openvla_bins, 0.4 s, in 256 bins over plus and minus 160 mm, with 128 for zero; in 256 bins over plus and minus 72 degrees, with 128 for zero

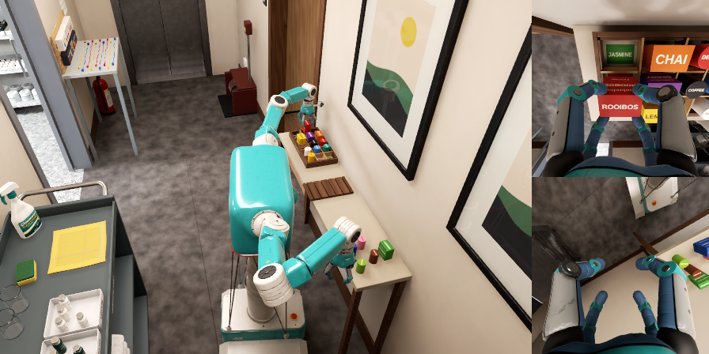R 254 331 1382, 1 77 64, 89 -29 34, 59, tips 0 -36 123, 36 0 123, 0 36 123, -36 0 123. L 247 -329 2404, 2 77 64, 86 31 -40, 51, tips 0 31 123, 33 0 123, 0 -33 123, -34 0 123. Base. Camera 2276, -1 -76 -65

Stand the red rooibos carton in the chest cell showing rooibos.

128 128 128 128 128 128 121 128 128 128 128 128 128 128 128 128 128 128 128 127 147 143 128 127 127 72 128 128 128 128 128 128 128 128 128 128 128 128 128 128 128
